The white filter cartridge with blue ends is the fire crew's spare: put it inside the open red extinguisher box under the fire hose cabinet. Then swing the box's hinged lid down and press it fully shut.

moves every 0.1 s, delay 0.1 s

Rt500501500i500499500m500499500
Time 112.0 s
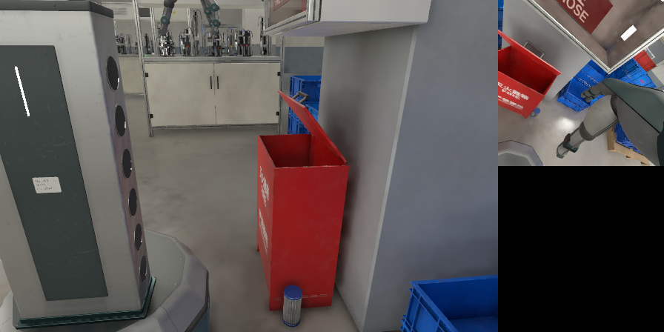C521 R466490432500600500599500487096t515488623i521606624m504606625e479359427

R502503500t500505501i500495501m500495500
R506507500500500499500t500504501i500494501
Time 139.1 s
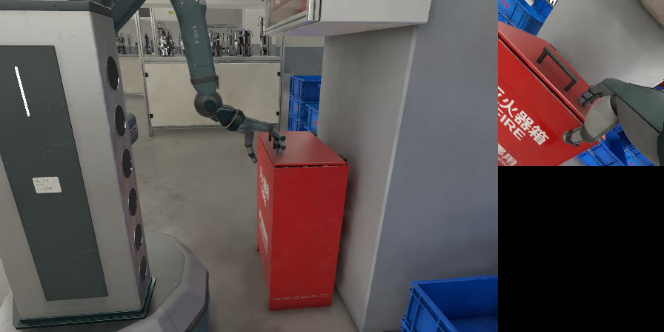C521 R513574468530595507593469522064t515507625i521586625m504587625e451448450

R500502500
R500502500m500499501
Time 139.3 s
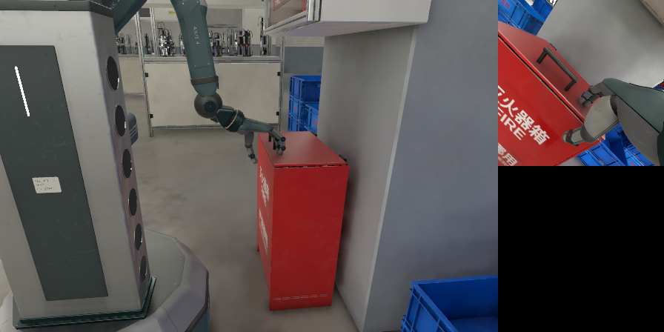C521 R513575468530595507593469522064t515507625i521586625m504587625e451448450

R500503500
R500505500
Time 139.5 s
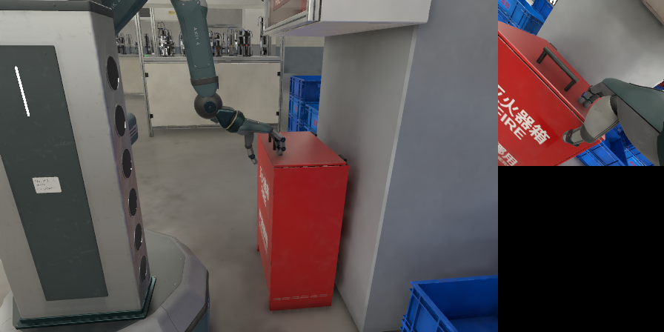C521 R513575468530595507593469522064t515507625i521586625m504586625e451448450

R500508500
R500508500
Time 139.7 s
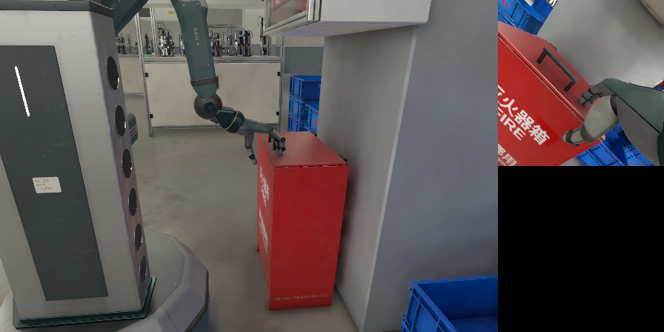C521 R513575468531595507592468522064t515507625i521586625m504586625e452449450

hold
hold
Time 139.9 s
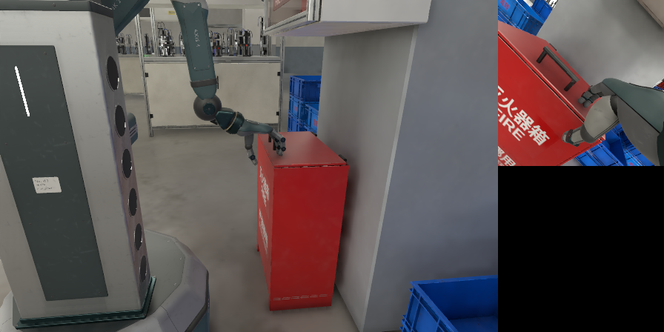C521 R513575468532594507592467522064t515507625i521586625m504586625e452449450

R499501500
R499495500
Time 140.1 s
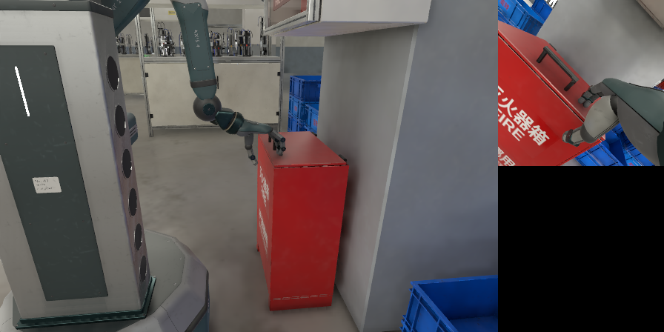C521 R513575468532594507592467522064t515507625i521586625m504587625e452449450

R499485500
R499474500
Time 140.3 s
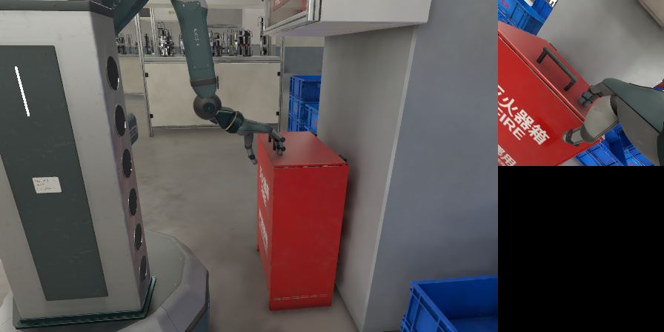C521 R513574468531595507592469522064t515507625i521586625m504586626e449446449

R499466500
R499462500m500501499
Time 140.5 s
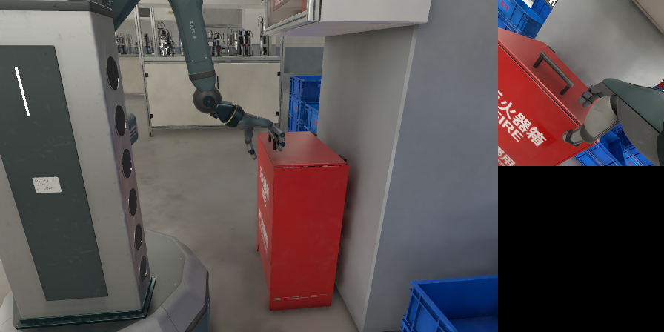C521 R513568468530595507593469522064t515507625i521586625m504586626e442441448

R500463500
R501468501
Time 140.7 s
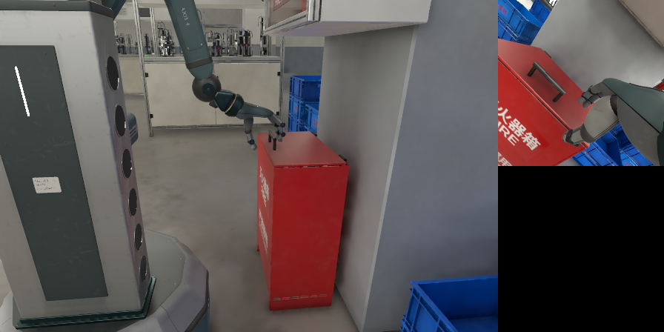C521 R512559468530595507593469522064t515507625i521586625m504586626e434437446

R501476501
R501483500
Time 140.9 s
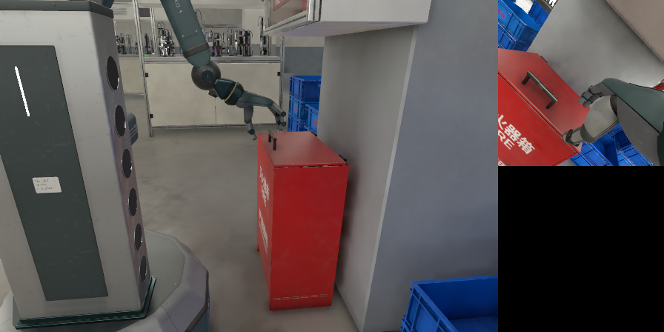C521 R513553468530595507593469522064t515507625i521586625m504587625e429434445

R501491500
R501497500
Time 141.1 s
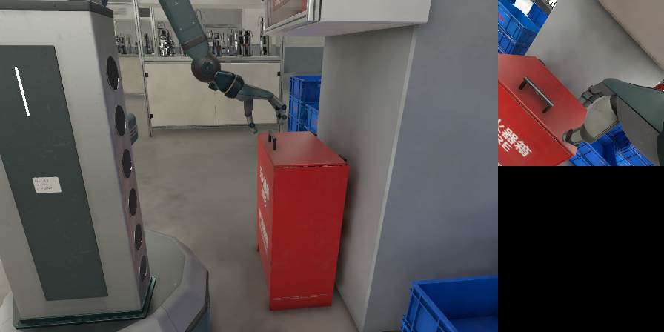C521 R513550468530595507593469522064t515507625i521586625m504587625e427433444

hold
hold
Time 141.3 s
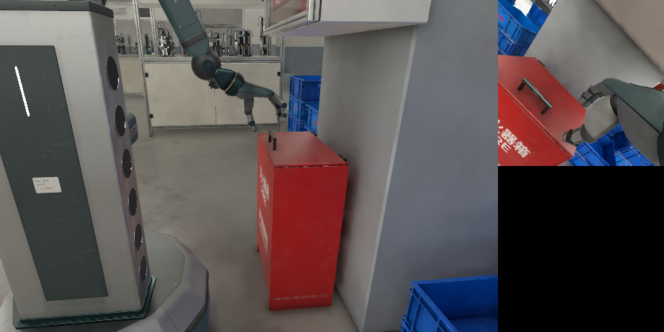C521 R513550468530595507593469522064t515507625i521586625m504587625e427433444

hold
hold
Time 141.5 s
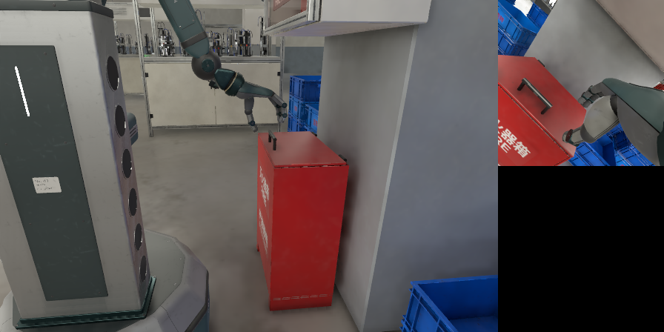C521 R513550468530595507593469522064t515507625i521586625m504587625e427433444

hold
hold
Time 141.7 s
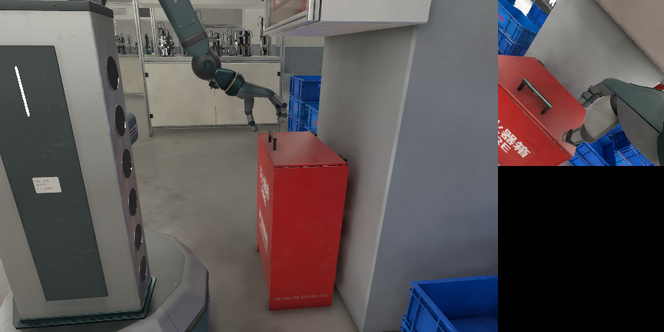C521 R513550468530595507593469522064t515507625i521586625m504587625e427433444

hold
hold
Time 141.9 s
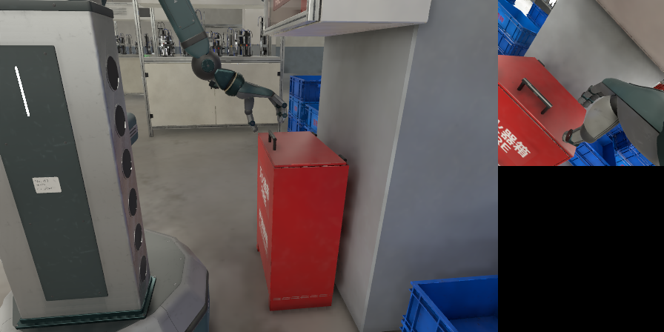C521 R513550468530595507593469522064t515507625i521586625m504587625e427433444

done
